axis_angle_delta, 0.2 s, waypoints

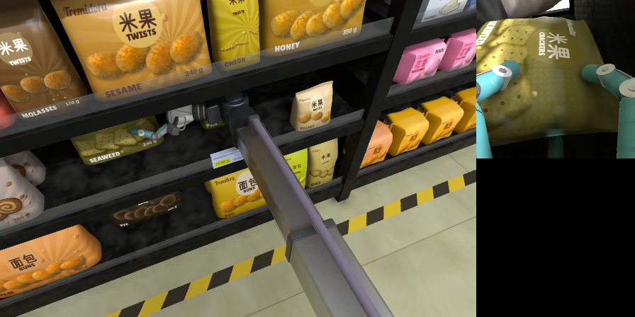R 624 870 529, -37 93 1, 57 22 79, 78, tips 0 -53 147, 37 21 147, -39 23 147. Camera 198 373 1004, 59 31 -75, 41 -91 -6

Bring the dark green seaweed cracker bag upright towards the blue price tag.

position: 0.0 0.0 0.0; rotation: -0.67 -0.74 -0.10 0.1; gripper: 5.9; thumb: 0.0 1.1 0.0; index: -0.5 -0.3 0.0; middle: 1.1 -0.6 0.0
